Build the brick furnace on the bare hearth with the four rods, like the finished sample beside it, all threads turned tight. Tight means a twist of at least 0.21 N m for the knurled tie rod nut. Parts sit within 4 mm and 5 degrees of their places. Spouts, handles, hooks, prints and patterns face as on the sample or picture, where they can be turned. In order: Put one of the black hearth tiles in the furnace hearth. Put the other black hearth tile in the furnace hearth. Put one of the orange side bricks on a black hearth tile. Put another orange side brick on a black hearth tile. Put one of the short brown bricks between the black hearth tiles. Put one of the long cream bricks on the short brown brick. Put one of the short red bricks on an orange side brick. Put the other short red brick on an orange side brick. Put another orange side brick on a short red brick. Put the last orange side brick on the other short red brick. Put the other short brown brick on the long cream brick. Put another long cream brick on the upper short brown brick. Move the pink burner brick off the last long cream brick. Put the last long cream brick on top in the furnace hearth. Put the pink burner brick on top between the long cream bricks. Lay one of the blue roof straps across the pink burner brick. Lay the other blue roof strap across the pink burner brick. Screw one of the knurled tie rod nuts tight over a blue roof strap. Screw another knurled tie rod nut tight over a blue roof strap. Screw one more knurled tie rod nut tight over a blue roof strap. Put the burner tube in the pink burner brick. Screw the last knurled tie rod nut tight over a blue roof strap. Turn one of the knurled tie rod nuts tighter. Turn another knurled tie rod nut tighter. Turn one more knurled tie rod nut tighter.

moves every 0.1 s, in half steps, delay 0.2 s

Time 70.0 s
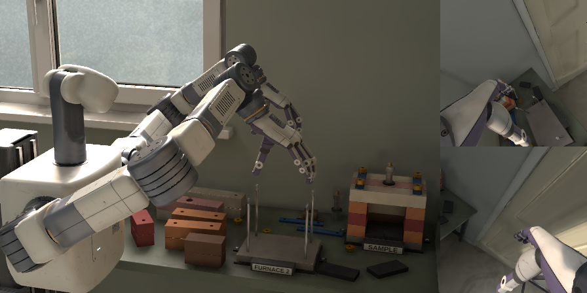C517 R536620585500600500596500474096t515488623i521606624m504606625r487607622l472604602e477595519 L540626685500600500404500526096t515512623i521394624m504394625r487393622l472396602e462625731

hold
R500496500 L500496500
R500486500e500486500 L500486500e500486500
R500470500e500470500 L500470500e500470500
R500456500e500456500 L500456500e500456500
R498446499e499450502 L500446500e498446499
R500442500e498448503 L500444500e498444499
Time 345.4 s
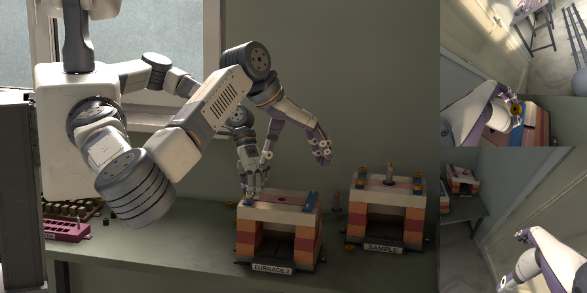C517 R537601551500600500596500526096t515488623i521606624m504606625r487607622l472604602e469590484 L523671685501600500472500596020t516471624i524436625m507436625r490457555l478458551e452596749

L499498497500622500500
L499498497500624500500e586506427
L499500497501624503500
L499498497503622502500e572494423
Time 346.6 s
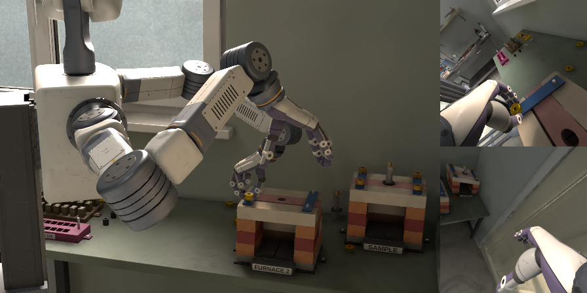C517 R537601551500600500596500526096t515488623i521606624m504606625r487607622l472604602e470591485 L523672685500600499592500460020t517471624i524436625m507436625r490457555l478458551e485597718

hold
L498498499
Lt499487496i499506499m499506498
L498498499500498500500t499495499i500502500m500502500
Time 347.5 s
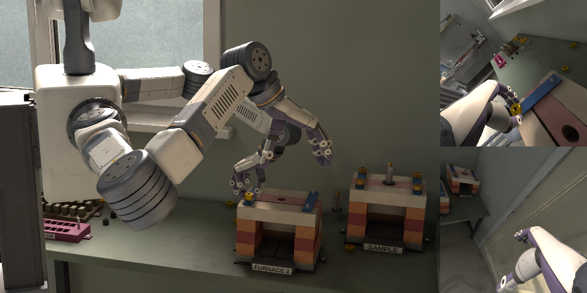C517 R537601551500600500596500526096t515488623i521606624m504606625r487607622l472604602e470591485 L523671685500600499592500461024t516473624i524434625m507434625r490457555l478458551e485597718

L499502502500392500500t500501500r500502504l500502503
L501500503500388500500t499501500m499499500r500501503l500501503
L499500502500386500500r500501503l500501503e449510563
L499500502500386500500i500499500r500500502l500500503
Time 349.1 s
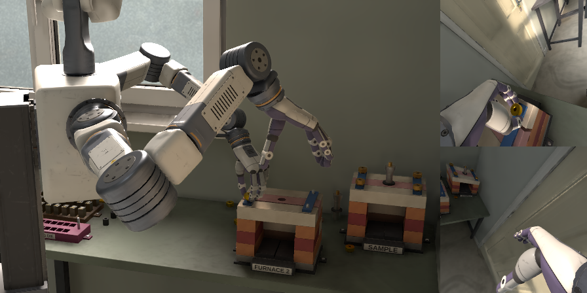C517 R537601551500600500596500526096t515488623i521606624m504606625r487607622l472604602e470592485 L523672685500600500436500577029t515475624i524432625m506431625r490459565l479461560e450588750

L498500499500448500500
L500500500500448500500
L502500501500446500500
L502500501500432500500e512532496
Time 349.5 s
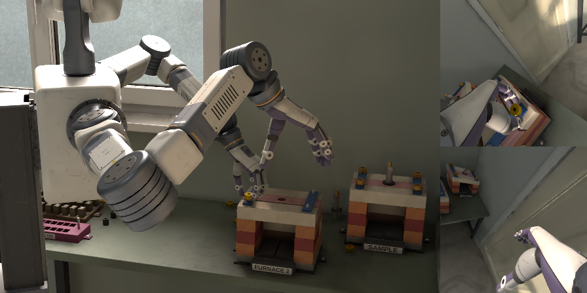C517 R537601551500600500596500526096t515488623i521606624m504606625r487607622l472604602e470592485 L522671685500600500414500551029t515475624i524432625m506431625r490460566l479461560e450585749

L502500501500410500500
L503498499501394498500
L502500497501388498500e570536460
L502500497501388498500e581528446
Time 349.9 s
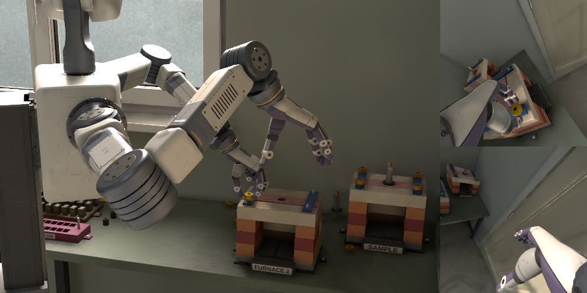C517 R537601551500600500596500526096t515488623i521606624m504606625r487607622l472604602e470591485 L522671685499600500401499515029t515475624i524432625m506431625r490460566l479461560e452592749

L501502498500386500500e585524436
Re502504501 L500502500502386501500
L500500500501386503500
L501498498501388503500e561516432
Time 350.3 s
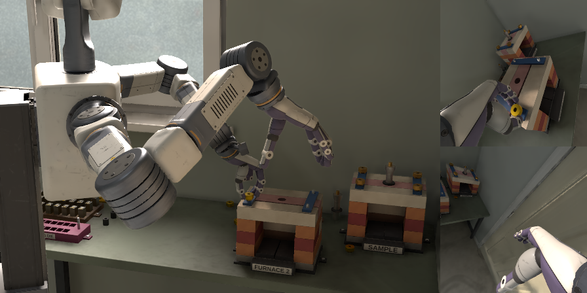C517 R537601551500600500596500526096t515488623i521606624m504606625r487607622l472604602e470591485 L523671685501600499424500435029t515475624i524432625m506431625r490460566l479461560e466598740

L497504498501388503500e558484433
Re500502500 L498500499502404501500e552454439
L500500500502428501500e537452455
L500500500500458500500e522468474
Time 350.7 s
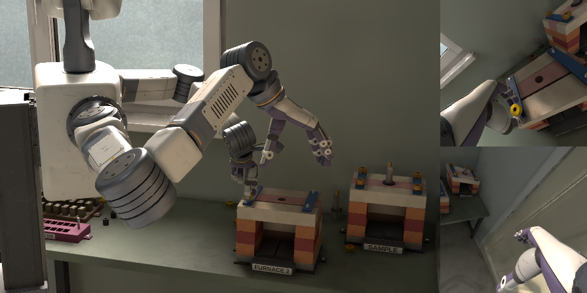C517 R537601551500600500596500526096t515488623i521606624m504606625r487607622l472604602e469590484 L523671685500600499481499402029t515475624i524432625m506431625r490460566l479461560e478600727

hold
hold
hold
hold
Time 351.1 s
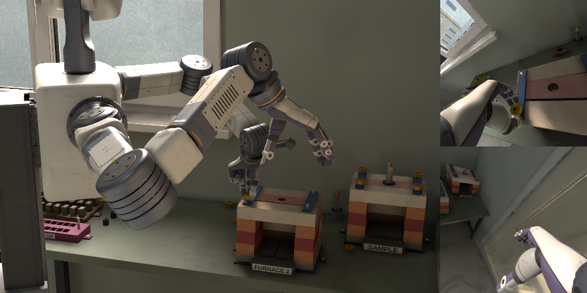C517 R537601551500600500596500526096t515488623i521606624m504606625r487607622l472604602e470591484 L523671685500600500526500403029t515475624i524432625m506431625r490460566l479461560e483594720

Lt500495500i499505500m500505500
hold
L500500500500502500500i500505500m500505500
L500500500500506500500i500502499m500501499
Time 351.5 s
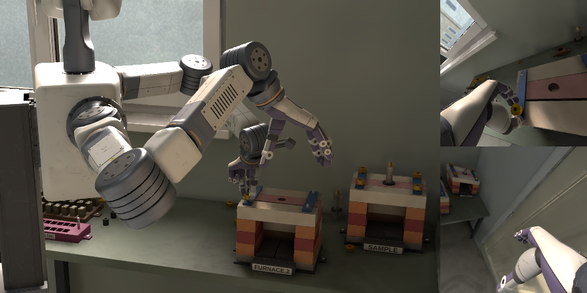C517 R537601551500600500596500526096t515488623i521606624m504606625r487607622l472604602e469591484 L523671685500600500525500403028t515475624i524432625m506431625r490460566l479461560e483594720

L500500500500520500500t501491497i499504498m500504498r500500498l500500498
L500500500500538500500t501484495i499507498m500506497r500500497
L500500500500566500500t501483495i499508498m500507497l501500497e485472519
L502500501500594500500r500500497
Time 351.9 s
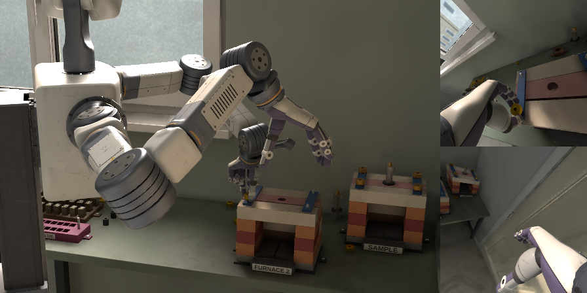C517 R537601551500600500596500526096t515488623i521606624m504606625r487607622l472604602e469591484 L523672685500600500520500402023t515472625i524435625m506435625r490460565l479461559e483593721

L502498501500610500500i499509498m500507498r500500497l501499497
L500498500500614500500i499508498e451466556
L500500500500616500500r500500497l500500498
L500500500500614500500t500485496i499506498l500500498
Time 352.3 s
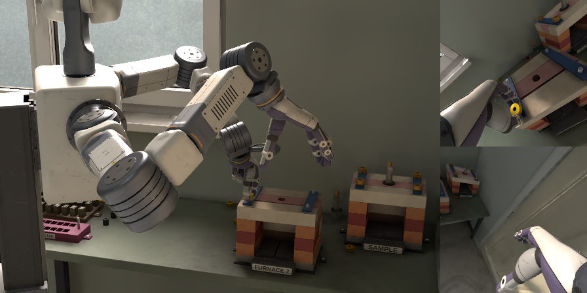C517 R537601551500600500596500526096t515488623i521606624m504606625r487607622l472604602e470592485 L523672685500600500472500404021t516471624i524435625m506435625r490460562l479461556e478588727

L500500500500614500500t501483495i498507498r500499497l500500498e413502574
L500500500500614500500l500499498e408514571
L500500500500614500500l500499498
L500500500498610499500r499499499
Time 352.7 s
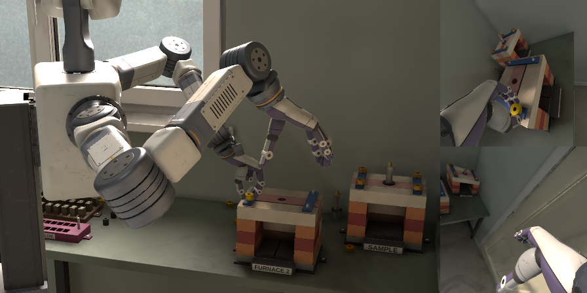C517 R537601551500600500596500526096t515488623i521606624m504606625r487607622l472604602e469591484 L523672685499600501408500461021t516471624i524436625m506435625r491460558l479460553e465584740

L501500498498582499500
L501500498498550499500
L501500498499532502500t500484495i499509497r500499499l500499499
L501500498499528502500
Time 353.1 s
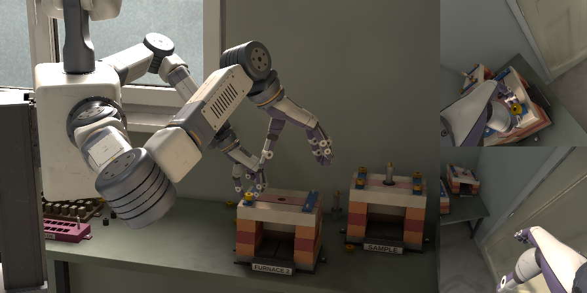C517 R537601551500600500596500526096t515488623i521606624m504606625r487607622l472604602e470591484 L523672685500600501403500526021t516471624i523435625m506435625r490458557l478459551e453581747

L501500498500526500500
L499500497500526500500
L499500497500526500500e524456470
L501500498500526500500e516472479
